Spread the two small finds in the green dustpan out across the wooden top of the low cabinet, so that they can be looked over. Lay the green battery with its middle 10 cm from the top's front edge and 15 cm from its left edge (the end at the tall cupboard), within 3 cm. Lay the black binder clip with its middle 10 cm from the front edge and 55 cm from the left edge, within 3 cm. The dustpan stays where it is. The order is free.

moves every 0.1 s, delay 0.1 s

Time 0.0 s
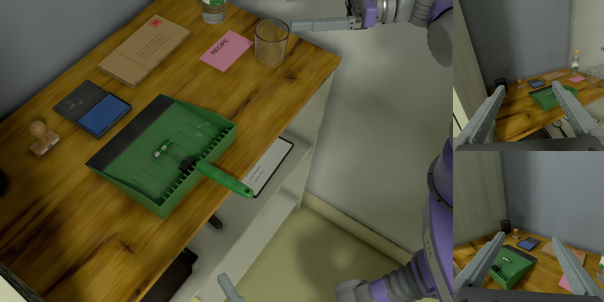C554 R534651434400507499500511599080e613587358 L493646302452507587588500548080e604590282

hold
R497502497502498499500
R493505493506495498500
R487510487511491497500
R482514481517487496500
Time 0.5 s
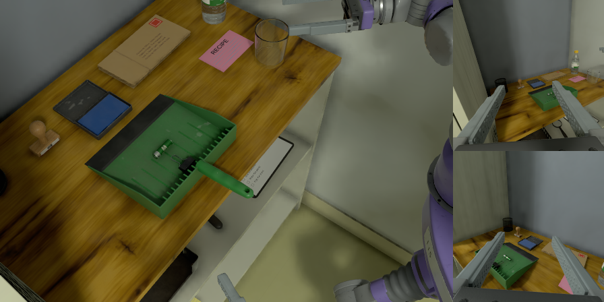C554 R532653431401509494495505600080e613587359 L493646302452507587588501548080e604590282

R478517477521483494500
R477518476524480493500
R478518476525479493500
R480518477525480493496
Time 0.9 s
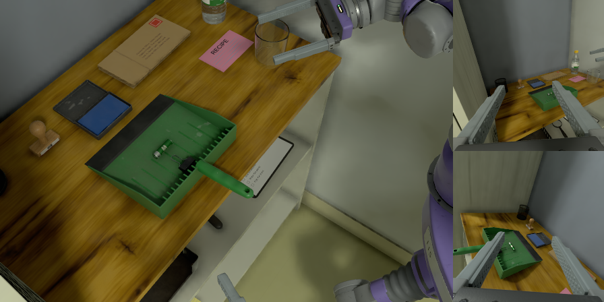C554 R523660422406523474469475592080e613586366 L493646302452507587588501548080e604590282

R481518479525480492500
R482518480525479492492
R482518481525479493500
R482517482526480493496
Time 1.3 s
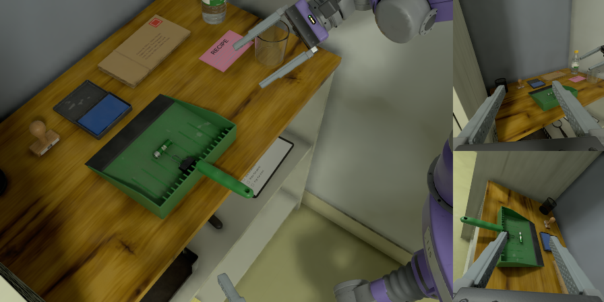C554 R515668413420545460440451563072e613586368 L493646302452507587588501548080e604590282

R483517482526480493500
R484517483525480492496
R483517484525480492500
R483516485525479493495
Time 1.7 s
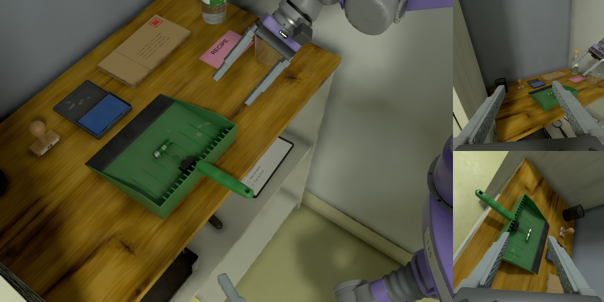C554 R507675405439569460421442521064e613585370 L493646302452507587588501548080e604590282

R483516485525479493500
R482516485526480493496
R482516485526480493500
R481517486525480493500
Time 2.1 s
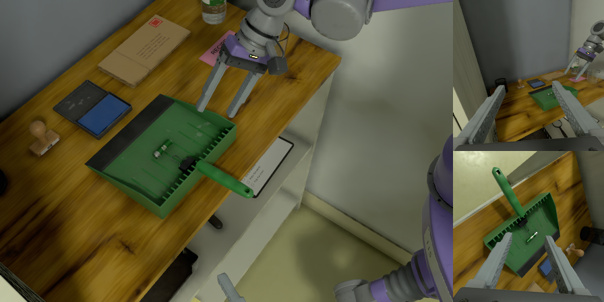C554 R500682399458587474416452475055e611585374 L493646302452507587588501548080e604590282

R481518486525480493500
R480521487525480493500
R482523490524481493500
R485526494523482494500
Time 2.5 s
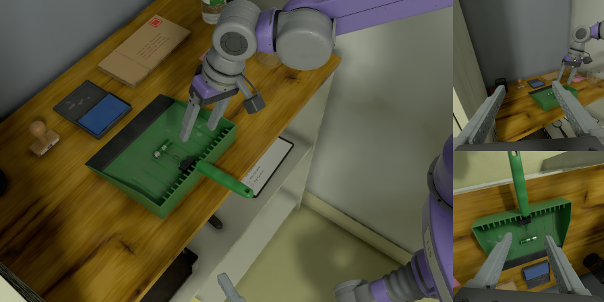C554 R491691393472596498426477437055e602587377 L493646302452507587588501548080e604590282

R490525498518485495500
R495520501513490496500
R498512502507494498500
hold
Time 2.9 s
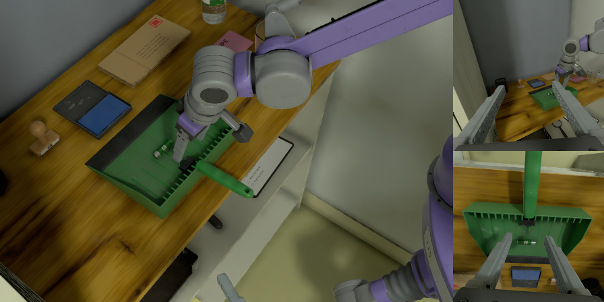C554 R487700392477596516439499421055e591590376 L493646302452507587588501548080e604590282

hold
R500501500
R499508501502500501500
R498516502503500503500
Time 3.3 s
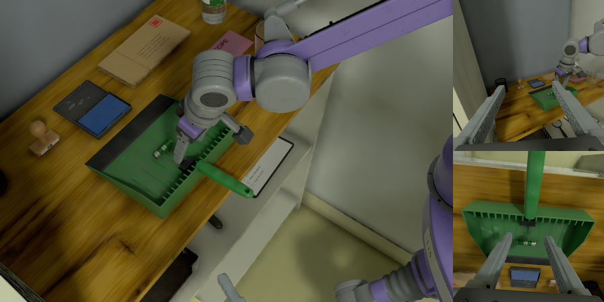C554 R487701393477596517440500420055e590590376 L493646302452507587588501548080e604590282

R496523503503500504500
R495527505502500504500
R495527504
R496523503501500501500
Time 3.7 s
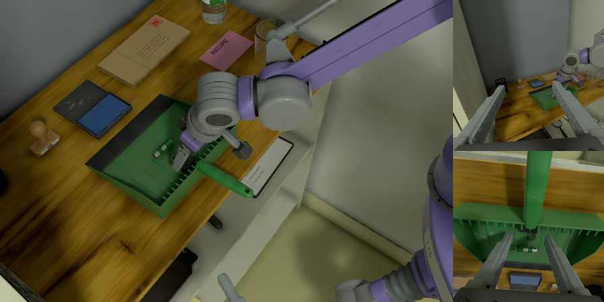C554 R486711394472594521440500420055e585592376 L493646302452507587588501548080e604590282

R497517502
R499511501
R500506501
hold
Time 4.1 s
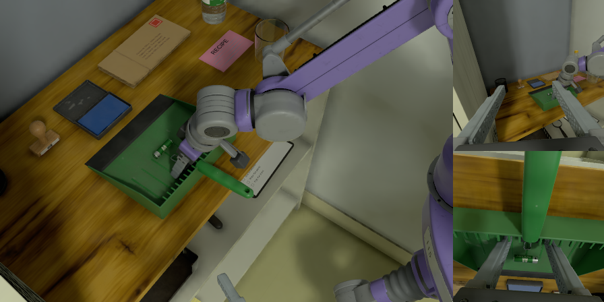C554 R485718395472593521440500420055e579595377 L493646302452507587588501548080e604590282

hold
R500500500500500500460
R500500500500500500460
R500500500500500500460
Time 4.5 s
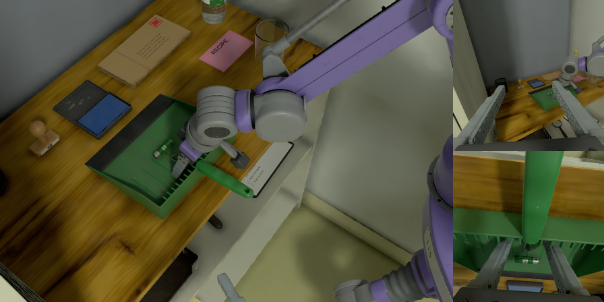C554 R485718395472593521440500420045e578596377 L493646302452507587588501548080e604590282

R499500500500500500462
hold
R500500500
R500498500
R500492500
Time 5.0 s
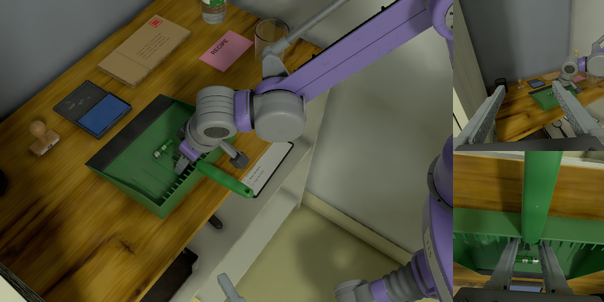C554 R484718395472593521440500420031e578596377 L493646302452507587588501548080e604590282

R500483500
R501471500
R500462500
R500464500
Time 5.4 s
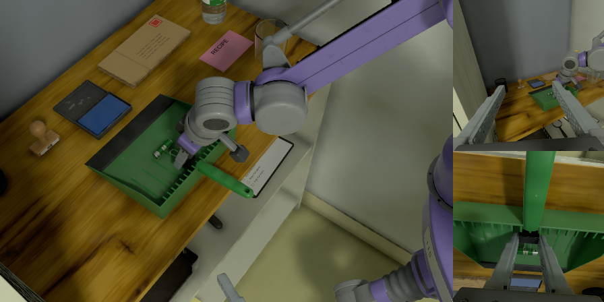C554 R484711395472594521440500420031e583593377 L493646302452507587588501548080e604590282

R500473500
R500486500
hold
hold
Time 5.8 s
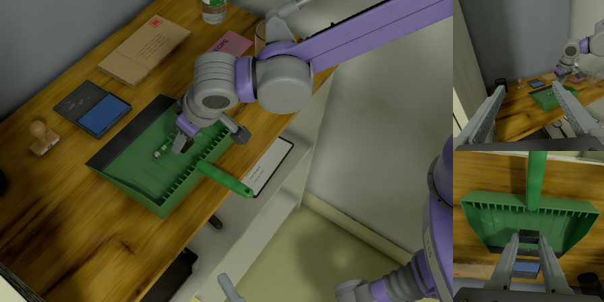C554 R485699395472594521440500420031e590590376 L493646302452507587588501548080e604590282

R500500500
R501500501
R506500507500502500500
R512500514500503500500
R521500524500506500500
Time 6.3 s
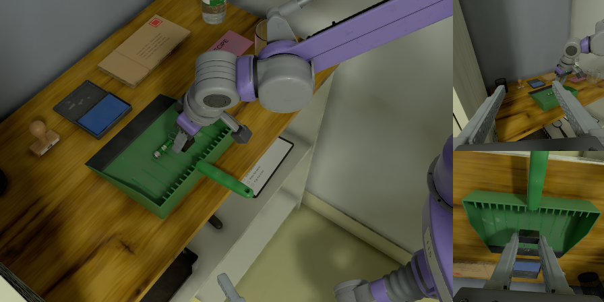C554 R485699396472593522439500421031e591590376 L493646302452507587588501548080e604590282

R529500532500509500500
R533500536500511499500
R535500538500512499500
R535501538500512500500
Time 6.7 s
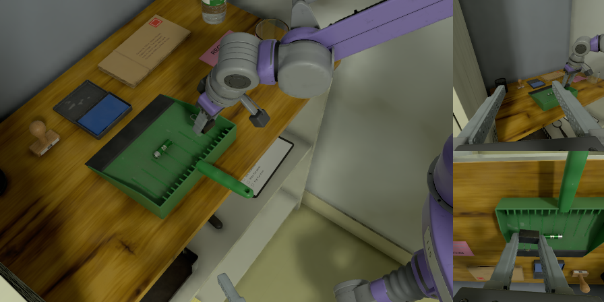C554 R497699408475594524430500428031e597588377 L493646302452507587588501548080e604590282

R534503537500511500500
R529511533501510500500
R524521527501509499500
R515528517500506499500
